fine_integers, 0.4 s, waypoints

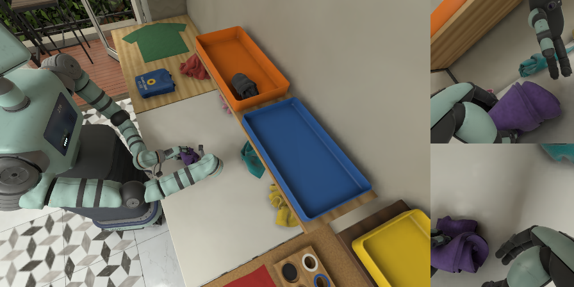R 539 -87 834, -75 24 -61, 65 17 -74, 35, tips 12 16 105, 18 63 106, 3 63 106. L 493 -1 803, 56 10 -82, -71 -45 -54, 14, tips 12 -28 103, 18 -54 105, 4 -55 105. Base. Camera 586 -464 1696, 6 50 -86, 100 -10 1
53930,-8658,83431,-15546,-16612,4852,3517,1213,1559,10468,1794,6327,10557,350,6345,10553,49330,-138,80323,-23035,13625,-6400,1419,1243,-2778,10329,1819,-5431,10525,389,-5483,10494,0,0,0

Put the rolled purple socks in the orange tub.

53524,-12273,85756,-16479,-18738,2992,3671,1275,1346,10467,1793,6504,10557,350,6523,10552,49690,1173,84289,-24671,14842,-5591,59,1367,-3990,9921,1716,-4297,10220,405,-4944,10294,-7,-5,-1
